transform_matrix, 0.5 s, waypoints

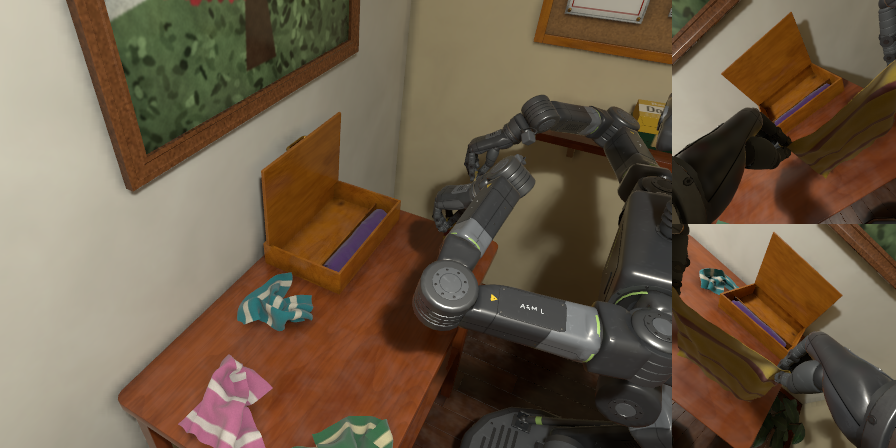R 430 -260 268, 6 9 -99, 98 16 7, 0, tips 16 43 125, 20 53 126, 4 48 126, -12 47 122, -28 49 109. L 429 -39 266, 6 -10 -99, -99 15 -7, 0, tips 13 -47 123, 24 -50 126, 4 -49 125, -12 -47 122, -28 -49 109. Camera 237 894 982, 37 -69 -62, -88 -47 0
right matrix: -0.163 0.985 0.058 0.430 0.983 0.157 0.094 -0.260 0.083 0.072 -0.994 0.268; gripper: 0.000; thumb: 0.016 0.043 0.125; index: 0.020 0.053 0.126; middle: 0.004 0.048 0.126; ring: -0.012 0.047 0.122; little: -0.028 0.049 0.109
left matrix: -0.155 -0.986 0.060 0.429 -0.984 0.149 -0.099 -0.039 0.089 -0.074 -0.993 0.266; gripper: 0.000; thumb: 0.013 -0.047 0.123; index: 0.024 -0.050 0.126; middle: 0.004 -0.049 0.125; ring: -0.012 -0.047 0.122; little: -0.028 -0.049 0.109

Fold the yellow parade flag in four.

right matrix: -0.163 0.985 0.058 0.430 0.983 0.157 0.094 -0.260 0.083 0.072 -0.994 0.266; thumb: 0.017 0.065 0.115; index: 0.020 0.038 0.120; middle: 0.005 0.041 0.122
left matrix: -0.156 -0.986 0.060 0.430 -0.984 0.149 -0.099 -0.039 0.089 -0.074 -0.993 0.264; thumb: 0.017 -0.065 0.114; index: 0.020 -0.036 0.120; middle: 0.005 -0.043 0.123; little: -0.027 -0.049 0.109
